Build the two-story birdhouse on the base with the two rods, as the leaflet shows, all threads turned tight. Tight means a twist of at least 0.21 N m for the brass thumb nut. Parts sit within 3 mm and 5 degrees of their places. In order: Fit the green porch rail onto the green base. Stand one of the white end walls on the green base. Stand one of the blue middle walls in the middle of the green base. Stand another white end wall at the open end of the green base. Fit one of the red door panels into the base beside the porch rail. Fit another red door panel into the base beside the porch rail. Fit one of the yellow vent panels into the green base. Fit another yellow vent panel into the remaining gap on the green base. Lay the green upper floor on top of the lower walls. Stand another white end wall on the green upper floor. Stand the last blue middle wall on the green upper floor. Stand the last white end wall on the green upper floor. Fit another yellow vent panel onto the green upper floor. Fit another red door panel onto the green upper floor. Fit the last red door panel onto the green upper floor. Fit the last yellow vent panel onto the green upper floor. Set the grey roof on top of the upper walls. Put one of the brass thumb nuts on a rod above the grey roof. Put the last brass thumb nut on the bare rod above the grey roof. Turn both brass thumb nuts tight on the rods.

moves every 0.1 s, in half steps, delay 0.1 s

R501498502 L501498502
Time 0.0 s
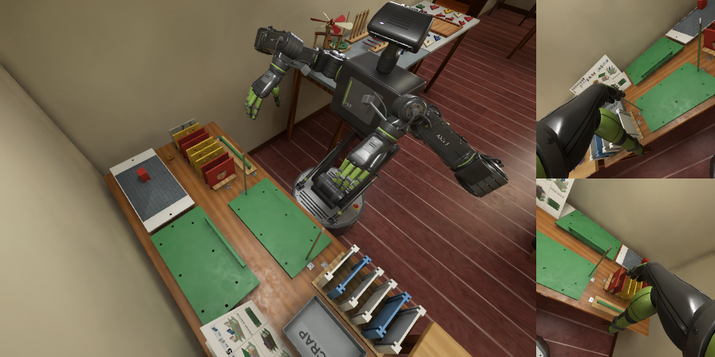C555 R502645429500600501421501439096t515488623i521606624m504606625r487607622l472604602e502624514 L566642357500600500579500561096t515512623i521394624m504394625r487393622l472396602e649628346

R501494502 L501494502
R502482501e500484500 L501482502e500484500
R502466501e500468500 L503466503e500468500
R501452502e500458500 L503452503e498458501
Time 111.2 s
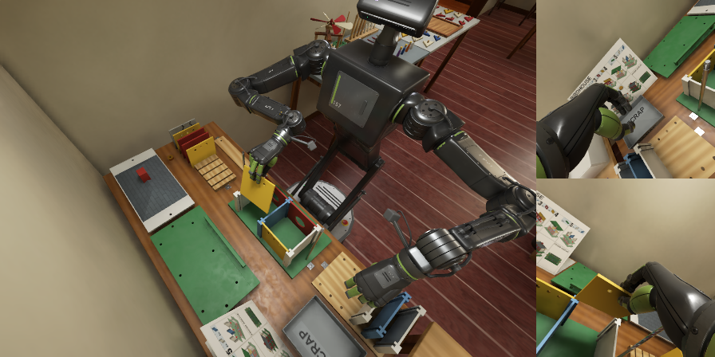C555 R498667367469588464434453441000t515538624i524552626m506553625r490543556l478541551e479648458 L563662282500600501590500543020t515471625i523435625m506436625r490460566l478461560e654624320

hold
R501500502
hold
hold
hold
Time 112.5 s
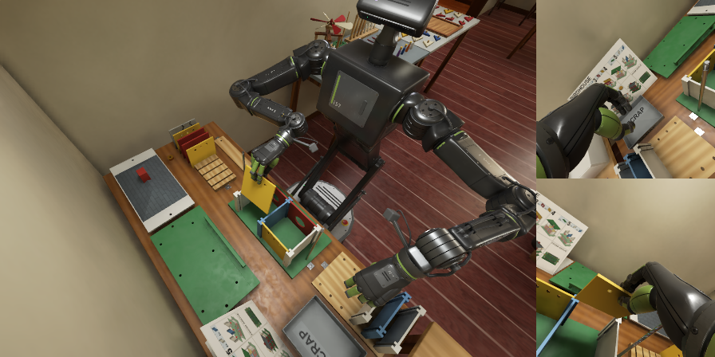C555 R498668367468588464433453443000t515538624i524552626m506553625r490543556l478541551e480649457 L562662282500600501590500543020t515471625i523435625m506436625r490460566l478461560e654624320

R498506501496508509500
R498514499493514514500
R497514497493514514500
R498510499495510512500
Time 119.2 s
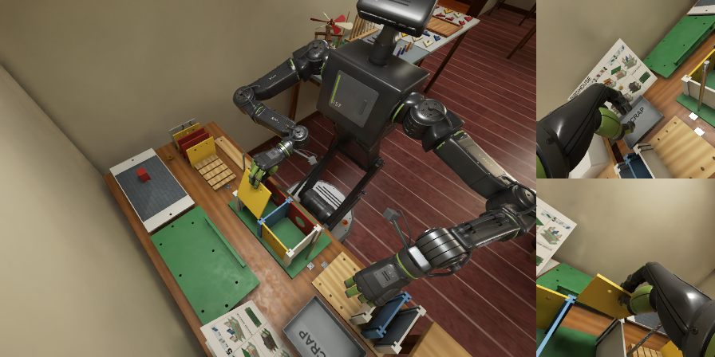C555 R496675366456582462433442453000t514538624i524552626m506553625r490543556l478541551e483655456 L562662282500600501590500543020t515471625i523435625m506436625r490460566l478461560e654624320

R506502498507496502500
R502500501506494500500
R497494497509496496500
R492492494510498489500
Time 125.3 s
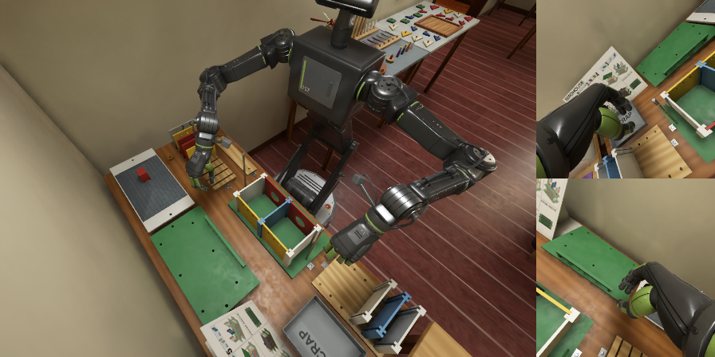C555 R451685372520597490437505423017t515531624i524563625m507563625r490540566l479540559e449645472 L552662305501600500585500553020t515471625i523435625m506436625r490460566l478461560e640624352

hold
hold
hold
hold
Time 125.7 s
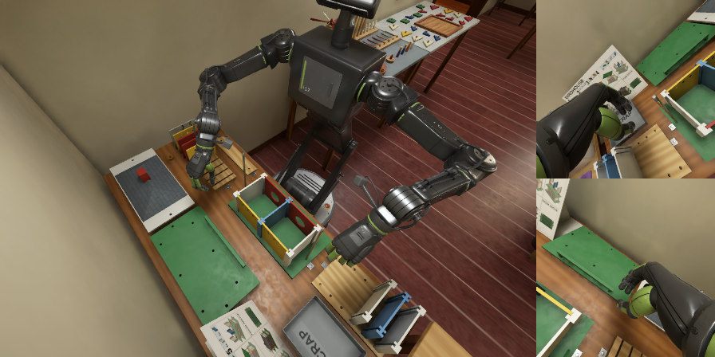C555 R452685371520598491437505423017t515531624i524563625m507563625r490540566l479540559e448645472 L554663304500600500585500553020t515471625i523435625m506436625r490460566l478461560e640624353

hold
hold
hold
R502506491500502500500t500497500i499502500m500503500 L490506503t500502500i500498500m500498500
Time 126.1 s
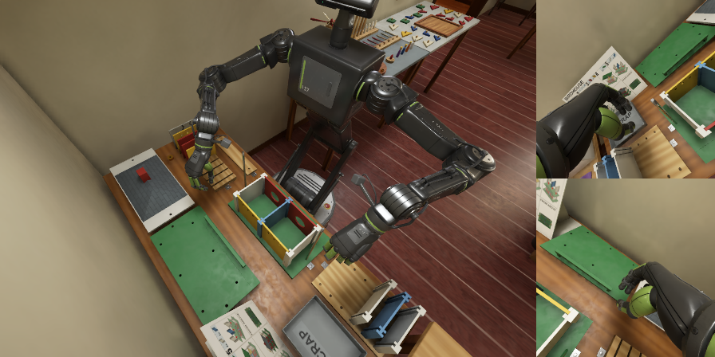C555 R451685372520598490437505423017t515531624i524563625m507563625r490540566l479540559e448645473 L552662305500600500585500553020t515471625i523435625m506436625r490460566l478461560e640624353

R499520482501506502500t500493500i499507500m500508500 L470516504502498501500t500506500i500494500m500494500
R497542464501512502500t500493500 L441534503505496503500
R496560447499516502500 L419548505505494505500
R498574438497516505500 L405558508505494505500
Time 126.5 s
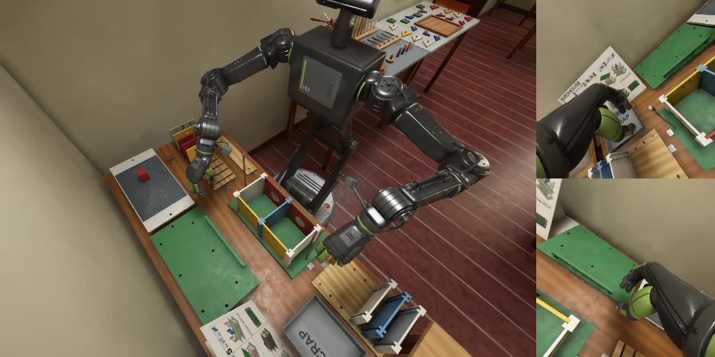C555 R451690367519598490433505426029t515525624i523569625m507569625r490540566l479540559e451647468 L546666305499600502584500555029t515475625i523431625m506431625r490460566l478461560e635626350

R499578442496514509500 L402560511505494505500
R501570458494512510500 L401560516503494505500
R501556473496510507500 L402558520503492505500
R498540486497506503500 L400556522503492505500
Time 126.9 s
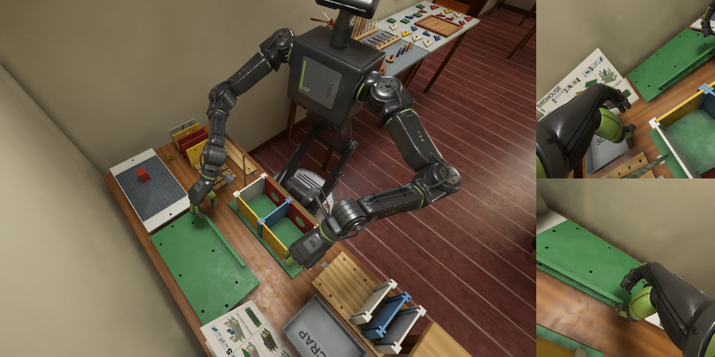C555 R451704355514598487426501432032t515523624i523570625m507571625r490540566l479540559e460654456 L527678306496600506582500558032t515476624i523429625m506430626r490460566l478461560e619634345

R498526494 L400558520504492507500e410534497
R500514500498502501500 L400562522504492507500
R500504500 L404564521503494505500
L411566523502494506500
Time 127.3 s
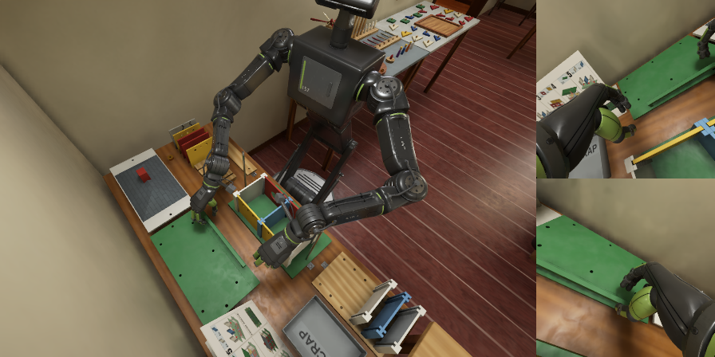C555 R450713352511598485424499435032t515523624i523570625m507571625r490540566l479540559e464656453 L502693311491599510578501563032t515476624i523429625m506430626r490460566l478461560e600642344

L421562521501496504500
L436552517501496504500
L452542515
L471530510
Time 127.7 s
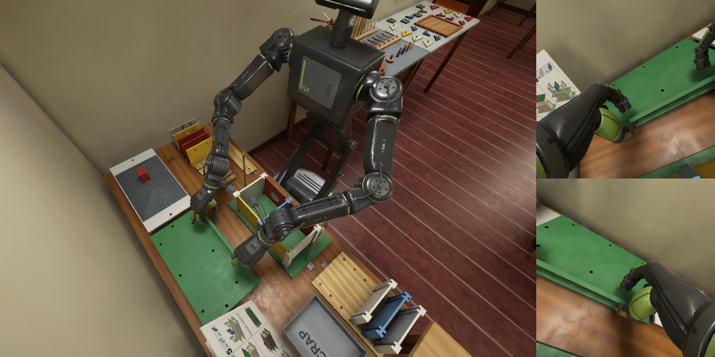C555 R450713352511598485423498436032t515523624i523570625m507571625r490540566l479540559e464657453 L486706315488599512576501565032t515476624i523429625m506430626r490460566l478461560e582649349

L485516506
L495506503
hold
L501498502
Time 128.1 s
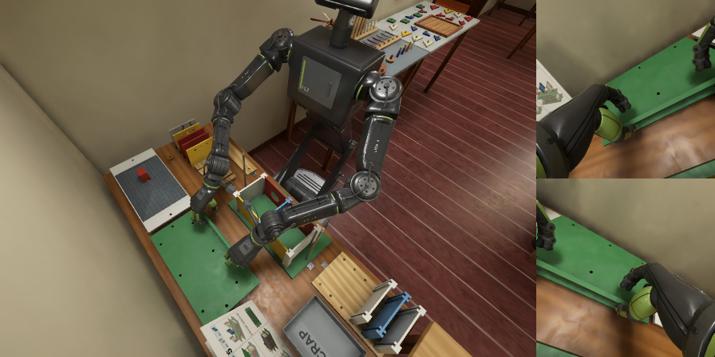C555 R450713352511598485423498436032t515523624i523570625m507571625r490540566l479540559e464657453 L480712317487599511576502565032t515476624i523429625m506430626r490460566l478461560e577652352

R501498504
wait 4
L502496501
hold
L503496503
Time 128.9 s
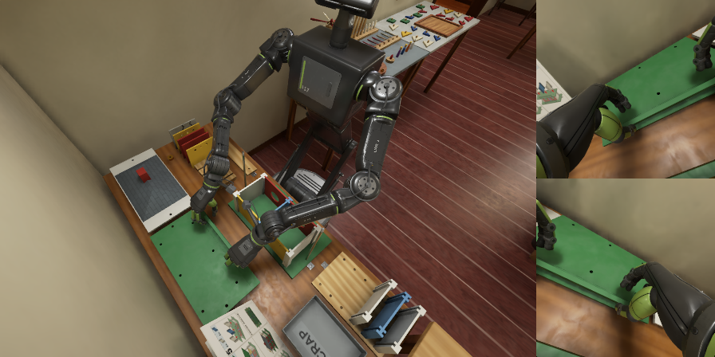C555 R450713352511598485423498436032t515523624i523570625m507571625r490540566l479540559e464657453 L480712316487599511576502565032t515476624i523429625m506430626r490460566l478461560e577652352

hold
hold
hold
R502510501501500502500 L502512501501498502500
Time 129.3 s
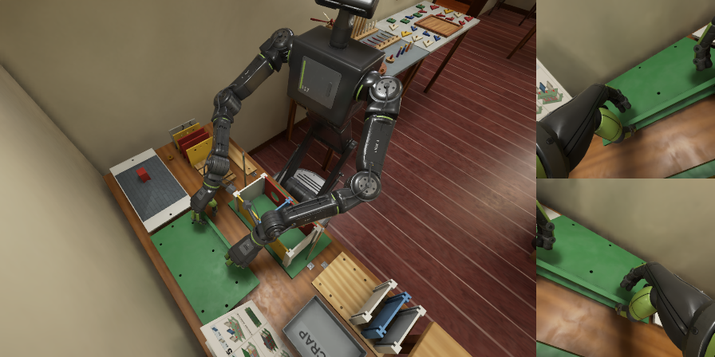C555 R450713352511598485423498436032t515523624i523570625m507571625r490540566l479540559e464657453 L480712316487599511576502565032t515476624i523429625m506430626r490460566l478461560e577652352

R502524501e508502492 L502526501
R503536503 L503538503
R501540504 L503544503
R503544503500498500500 L501544504
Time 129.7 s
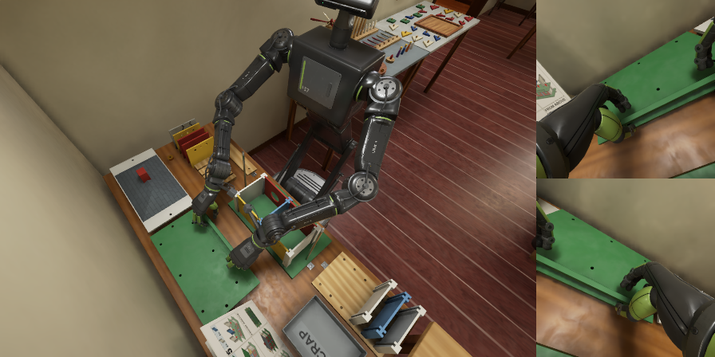C555 R451719352510598485423498436032t515523624i523570625m507571625r490540566l479540559e465658452 L481719316486598511575503566032t515476624i523429625m506430626r490460566l478461560e576654353

R501538502 L501538504498500501500e481510513
R501522502 L501522502
R501508504 L501508502
R501502504
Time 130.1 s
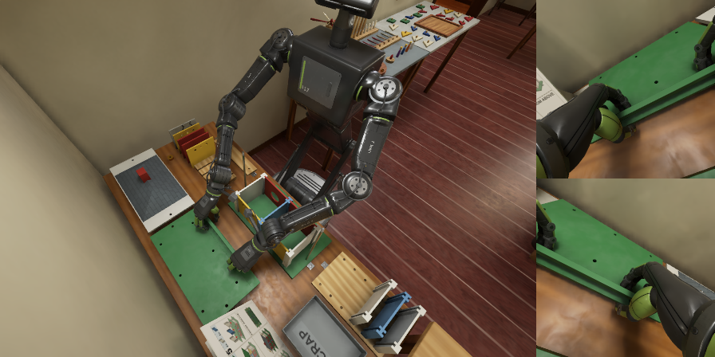C555 R451726352510598485424498435032t515523624i523570625m507571625r490540566l479540559e469660451 L480726316486598511575503566032t515476624i523429625m506430625r490460566l478461560e574657355

L503500503500500500500
hold
Rm499499500
Rt500505500i500496500m499495500 Lt500494500i500504500m500505500
Rm500495500 L501502504
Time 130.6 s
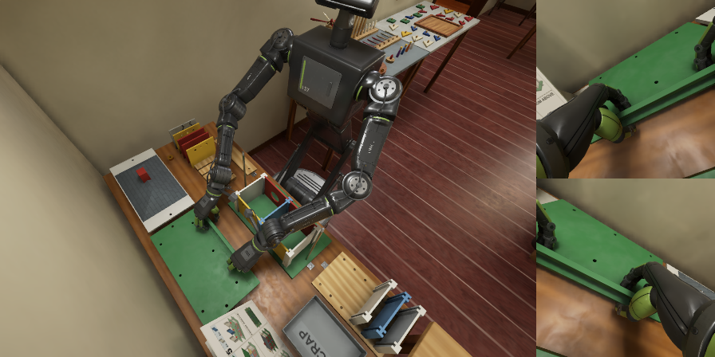C555 R451726352510598485424498435032t515523624i523570625m506571625r490540566l479540559e469660451 L480726316486598511575504566031t515476625i523429625m507430625r490460566l478461560e573657356

R501502504t500505500 Lt500494500i500504500
Rt500504500i500496500m500496500 Lt500495500i500504500m500505500
R503500503t500504500m500496500 Lt500496500i500504500
Rt500504500i500496500m500496500 L503500503t500495500i500504500m500504500
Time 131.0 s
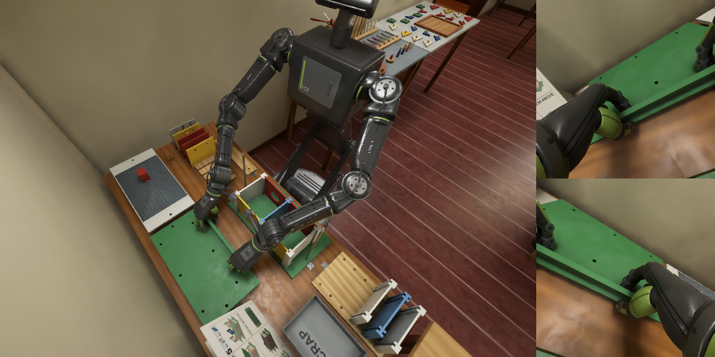C555 R450726352510598485424497435022t515529624i523566625m507566625r490540566l479540559e469660451 L480726316485598510575504566020t515470625i523434625m507434625r490460566l478461560e573657356

Rt500504500i500496500m500496500 Lt500495500i500504500m500504500
Rt500504500i500496500m500496500 Lt500495500i500504500m500504500
Rt500504500i500496500 Lt500495499i500504500m500504500
Rt500504500i500496500m500496501 Lt500495499i500504500m500504500
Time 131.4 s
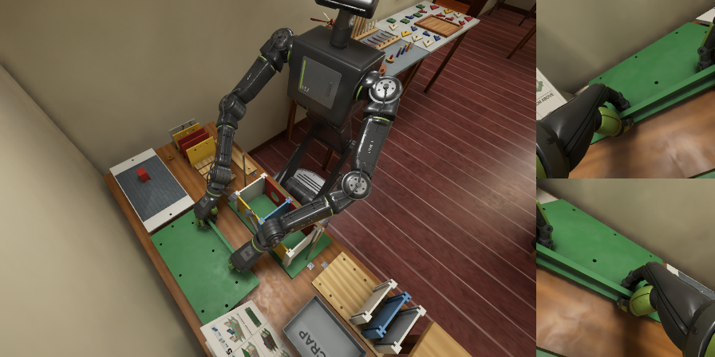C555 R451726352510598485424498435011t515535624i523560625m507561625r490540566l479540559e469660451 L480726316486598510575504566009t515463625i523440625m507439625r490460566l478461560e573657356

Rt500504500i500496500m500496501 Lt500500499i500504500m499504500
Rt500504500i500496500m500496500 Lt500502500i500505500m499504500
R501500504t500504500i501500500m500495500 Li501500500m500504501
Rt500499500i500501500m500495500 Li500499500m500504501
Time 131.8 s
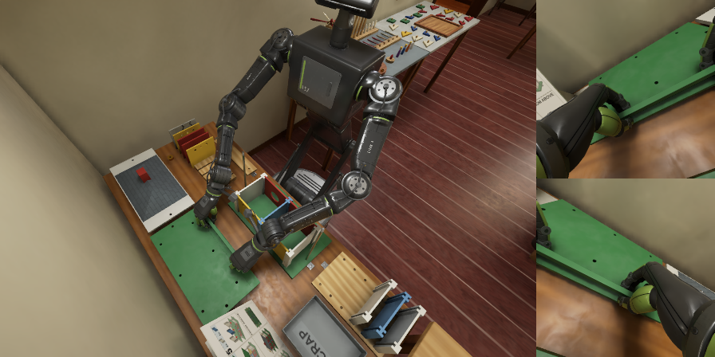C555 R450726352510598485424498435004t515538625i524557626m507557625r490540566l479540559e469660451 L480726316486598510575504566004t515463624i524444626m506444625r490460566l478461560e573657356

L503498505m500504501
Rt500504499i500499500m500501500 Lt500496499i499503499m500501499
Rt501515496i499494498m499497498r500500499l500500499 L503500503t502485495i498509497m500505497r500500498l500500498
Rt503525491i498489496m499492496r500500497l500500497 Lt503476490i498513495m499509494r500500497l501500497
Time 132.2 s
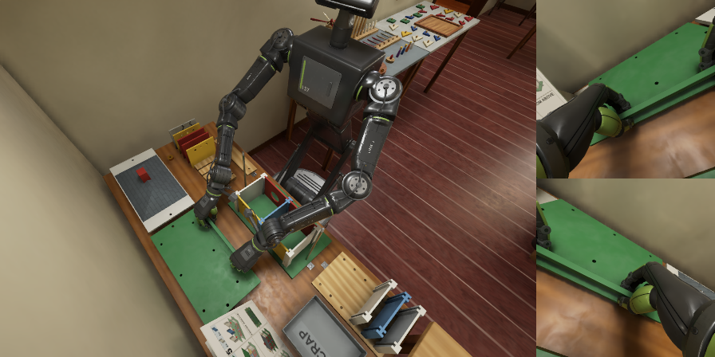C555 R451726352510598485424498435002t515538625i524557626m507553625r490540566l479540559e469660451 L480726316486598511575504566002t515463624i524444625m506448624r490460566l478461560e573657356

Rt504529486i497486494m499489494l501500497 Li498512495
R501494502t502522490i497487495m499493496r500500497 L501492502t501486494i498510496m499504498r500500497l501499497
R501478502t501517493i498489496m499495498r500500497l501501498 L501478504t501484494i497512496m500504499r500500497
R501458502498500501500i498488495l500500498 L501456504t501482492i497513495m500505498l500500498
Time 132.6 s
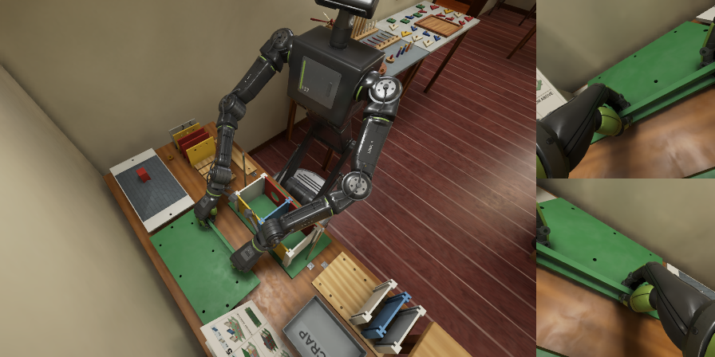C555 R451726352510598485424498435000t515544623i523557625m505550623r490540562l479540556e469660451 L480726316486598511575503566000t516458622i524445625m505451622r490460562l479460556e573657356

R501430504t502520491i498486494m500493496r500500497l500500498 L501428504t502479490i497515493m500506497r500500497l500500498
R502406506t503522489i497484493m500491495r500500497l500500498 L501406504i496516493l500500498
R500398508t503523489i497483493l500501498e466462511 L501398510t501479491i496517493r500499497l500499498
R500404515498498501500r500501498l500501498e466462513 L502402516l500499498
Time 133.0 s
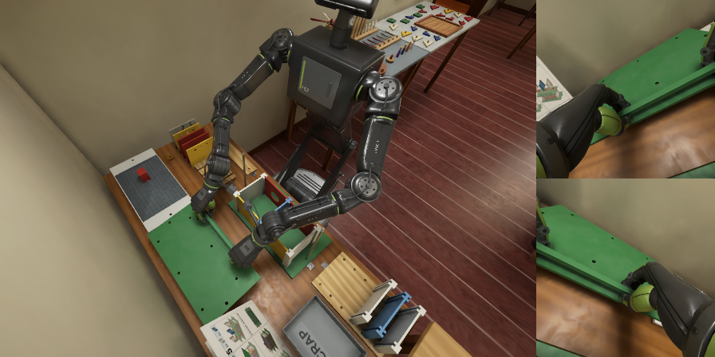C555 R451711352510598485424498435000t515545623i524557625m506551623r491540559l479540553e464657453 L481711316486598511575503566000t516457622i524445625m506452622r490460559l479460553e578652352

R499402521t502522490l500501498e468464519 L500402525
R497398528498496501500e467464523 L500400533500498500500i493517492m499506498r500499498l500499499
R496396530r499501499l500501499e469462523 L499400537
R496398532498496501500e471460522 L499400537501498502500
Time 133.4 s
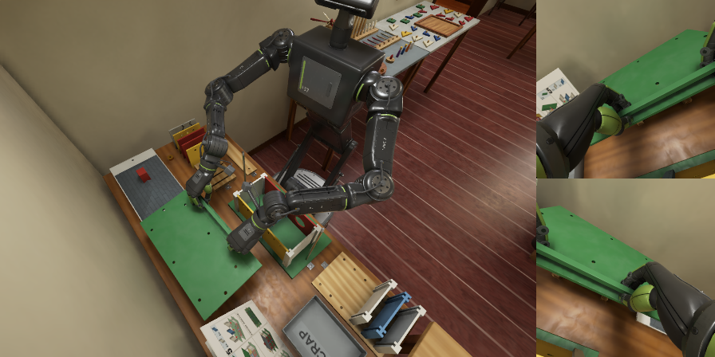C555 R450691357510598485425498434000t516545623i525557626m506551623r491541557l478541551e456649458 L481690322486599510574503568000t517457623i524444626m506451622r490458557l478459552e582645347

R497402536498494501500 L500402539501496502500r499499499
R497406542498494501500r500501499 L502406545500496500500e494460491
R496408547500494500500 L501408549500496500500e490458492
R494406549498494501500 L499406552500496500500e484460496
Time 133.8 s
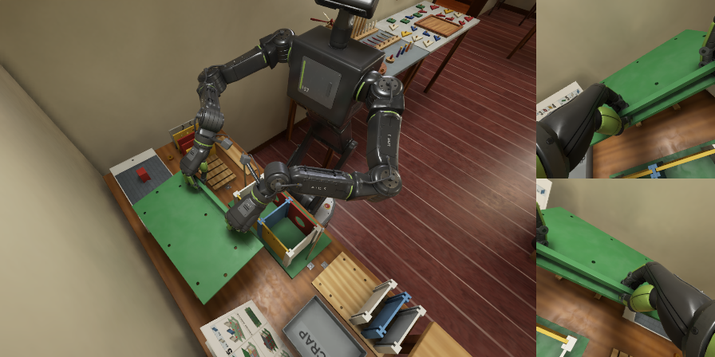C555 R449673363510598485427498432000t516545623i525557626m506551623r490542556l478542551e450640464 L481672329486598510572504569000t516457623i521445625m506451623r490458556l478458551e582636345

R494412547498494501500 L499410552500496500500t500480490i499517492r500499500e481464499
R495416545498494501500 L501416549501496502500e477460500
R497432536t501521490i495482492m499490494r500501500 L500432539500496500500e480468501
R497450528 L501450529
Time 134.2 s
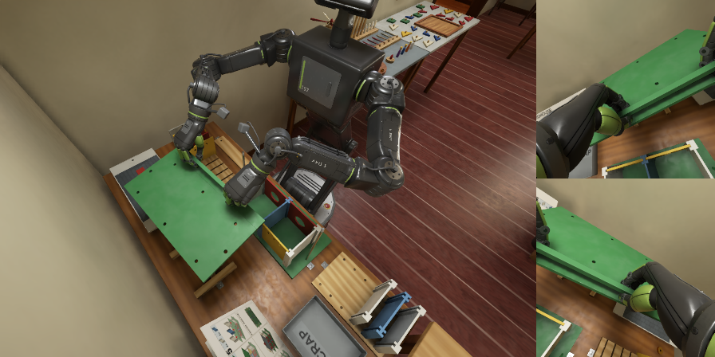C555 R448652374511598485429497429000t516545623i525557626m505551623r490542556l478542551e445632471 L480652341485598509569504572000t516458622i522445625m506452622r490457556l478458551e579628344

R498470515500498500500 L502470516t499479491m500504498
R498484507 L502484506501498502500
hold
R501496502498500501500 L504496501
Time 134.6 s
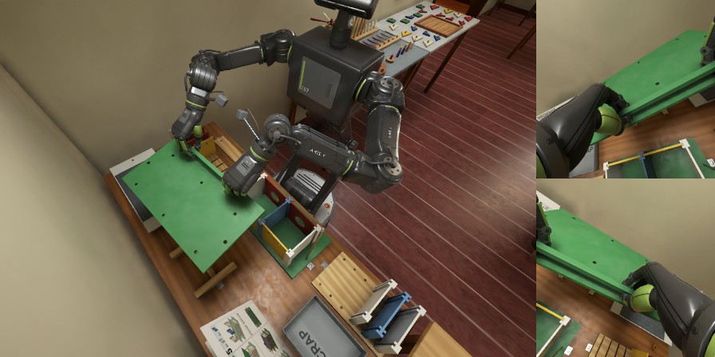C555 R447647377512598486430498428000t514545623i522558625m502550622r490543556l478542551e444629472 L480647344485598509568503573000t516457622i523445625m506451622r490457556l478458551e577624344

Rt502520491m503489494 L504496501
R501498504 Lt498481491i497518492
hold
Rt499519491i498481492m499491495 B497507498
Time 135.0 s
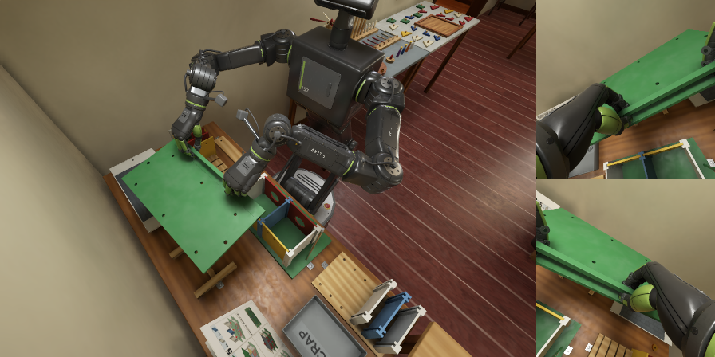C555 R447647377512598486430498428000t516545623i522558625m506550623r490543556l478542551e444629473 L480646344485599509568503573000t516457622i521445625m506451622r490457556l478458551e577624344

B493518495
B488530491
Rm501489494 B484541489
B481550487
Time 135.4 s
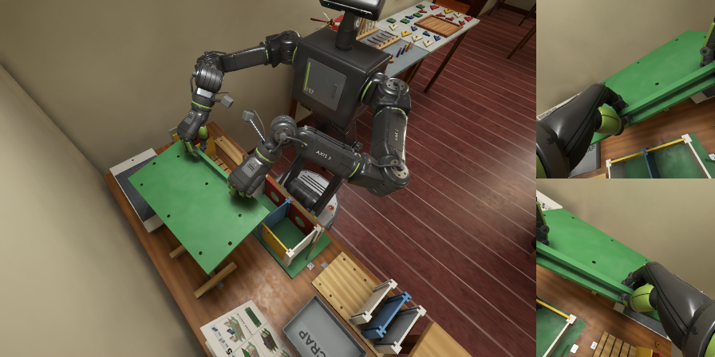C555 R451647377512598486429498429000t515545623i523557626m503550622r490543556l478542551e451629471 L484647343486599509569503572000t515457622i520445625m506451622r490457556l478458551e582624341

Lt498481491i500519491m500504499 B479555485
Rt496519491m497492495 B478557484
R497498503496500501500 B478557484
Lt498481491i502519491 B480553485
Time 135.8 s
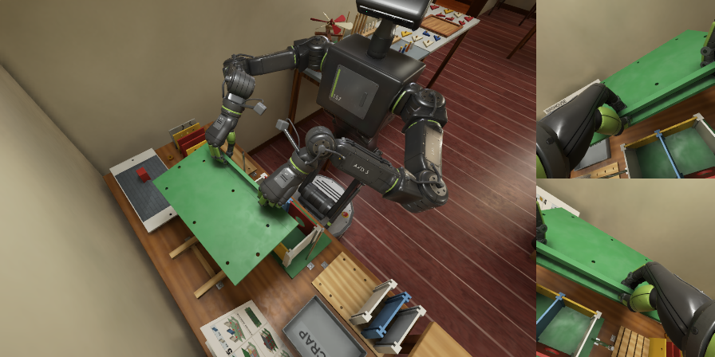C555 R475647370511598485426498433000t516545623i524557626m506550623r490543556l478542551e474629467 L506646335486598510573504568000t515457622i517445625m506451623r490457556l478458551e600624331

Rm500489494 B482545487
B486536490
Lt496480491i496514494m499504499 B490525493
B495513497
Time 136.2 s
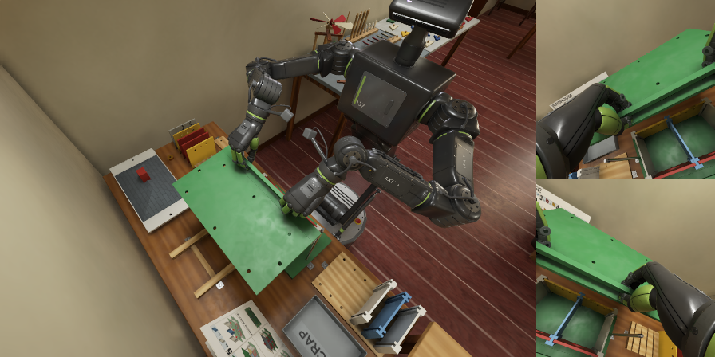C555 R489647366510598485424497436000t516545623i523557626m506550622r490543556l478542551e495629462 L519647330486598511575504566000t516458623i527446625m506452623r490457556l478458551e614624322

Rt496518492m499491495
Li494515493
L501496504501502502500
Rm500489494 L508494500501502502500i495517493
